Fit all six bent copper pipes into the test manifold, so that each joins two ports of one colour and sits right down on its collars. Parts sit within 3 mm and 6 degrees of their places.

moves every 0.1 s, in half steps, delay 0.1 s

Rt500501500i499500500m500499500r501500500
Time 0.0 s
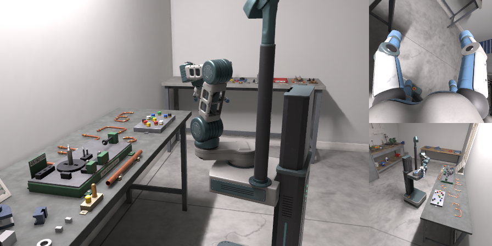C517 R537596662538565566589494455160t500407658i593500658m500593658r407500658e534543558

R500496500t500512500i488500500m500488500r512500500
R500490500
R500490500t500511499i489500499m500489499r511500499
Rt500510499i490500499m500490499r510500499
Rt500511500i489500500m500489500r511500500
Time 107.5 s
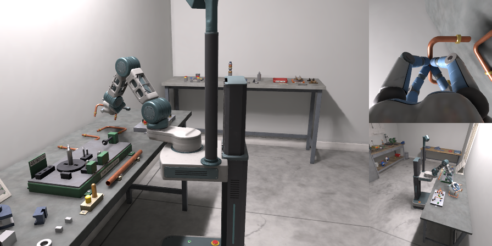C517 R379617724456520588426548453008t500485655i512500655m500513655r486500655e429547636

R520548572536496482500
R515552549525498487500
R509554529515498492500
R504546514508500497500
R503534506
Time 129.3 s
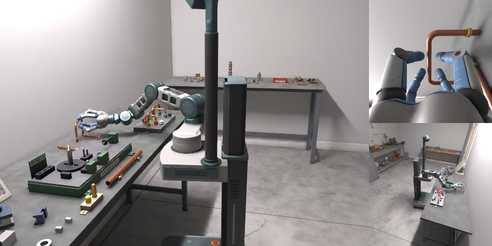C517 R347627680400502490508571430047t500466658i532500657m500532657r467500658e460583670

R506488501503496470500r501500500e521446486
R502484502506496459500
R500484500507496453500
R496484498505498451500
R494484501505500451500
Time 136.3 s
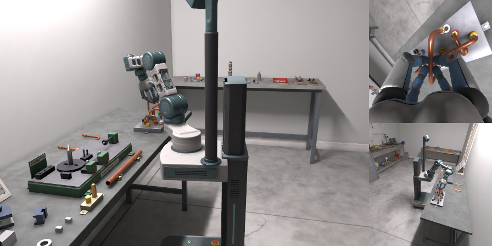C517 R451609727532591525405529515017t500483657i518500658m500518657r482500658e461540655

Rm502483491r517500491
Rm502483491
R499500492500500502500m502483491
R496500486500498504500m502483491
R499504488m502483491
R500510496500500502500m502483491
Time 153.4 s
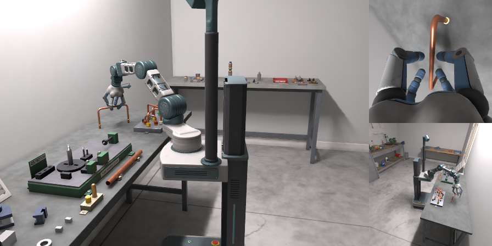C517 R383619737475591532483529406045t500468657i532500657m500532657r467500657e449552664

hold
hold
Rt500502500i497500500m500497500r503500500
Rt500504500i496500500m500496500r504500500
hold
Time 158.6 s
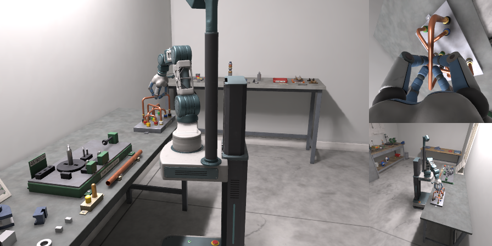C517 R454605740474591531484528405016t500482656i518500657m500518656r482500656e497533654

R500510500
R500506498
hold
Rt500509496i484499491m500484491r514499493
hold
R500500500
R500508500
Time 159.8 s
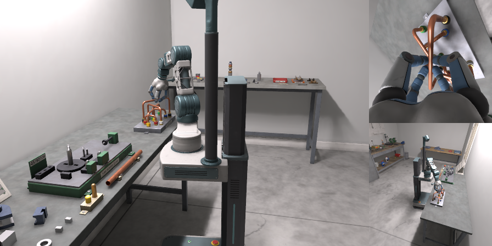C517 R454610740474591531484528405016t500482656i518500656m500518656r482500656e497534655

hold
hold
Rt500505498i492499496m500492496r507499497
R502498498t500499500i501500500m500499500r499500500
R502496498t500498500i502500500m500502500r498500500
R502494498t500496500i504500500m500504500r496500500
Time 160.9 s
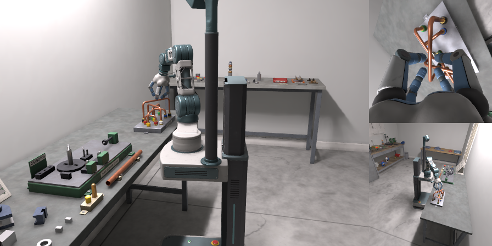C517 R457601736474591532484528405035t500473657i527500657m500527657r473500657e499532650

R523416457e528492459
R521420453e528494461
R519428454e522496465
R514440458e517498474
R510450465e516498482
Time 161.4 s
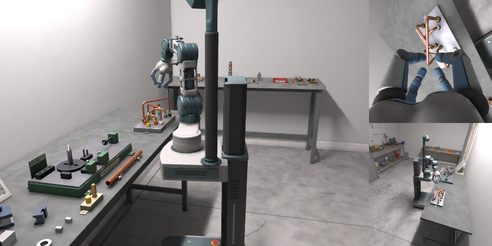C517 R463580725474591532484529406036t500472657i528500658m500527658r472500657e505530639

R506472479e511500491
R503492492
hold
hold
hold
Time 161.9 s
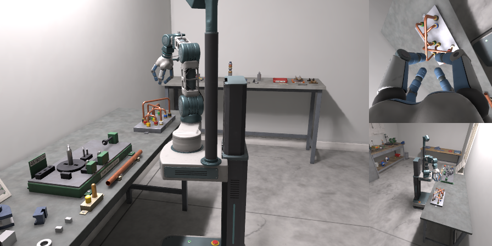C517 R464575721474591532484528405036t500472657i528500658m500527658r472500657e507530636

R498500500
hold
hold
hold
hold
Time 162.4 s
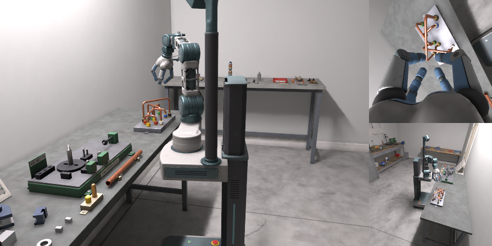C517 R464575721474591531484528405036t500472657i528500658m500527658r472500657e507530637

hold
hold
hold
hold
hold
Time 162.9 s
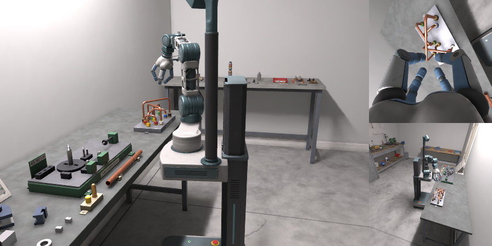C517 R464575721474591531484528405036t500472657i528500658m500527658r472500657e507530637

done
